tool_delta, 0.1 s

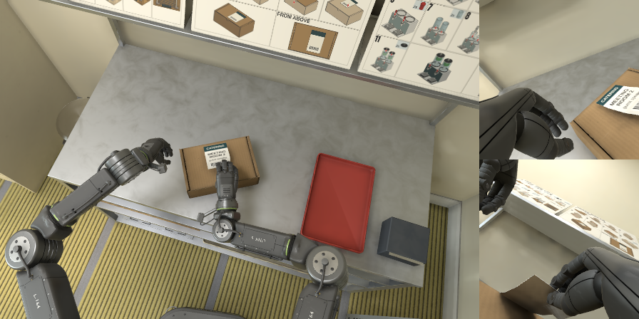R -36 983 394, -9 49 86, 4 -87 50, 0, tips 13 34 104, 19 42 105, 4 45 105, -10 43 101, -23 41 92. L -189 940 401, 31 95 -1, -3 0 -100, 10, tips 13 -28 105, 18 -51 105, 3 -51 105, -11 -51 102, -23 -53 92. Base. Camera 1829, 2 92 39, 100 -2 0

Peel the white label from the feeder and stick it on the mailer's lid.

R496475503510499499501t502510496i497491495m500497499r500500500 L542483531502493490501t500500500i500500500m500500500r500500500 B500500500
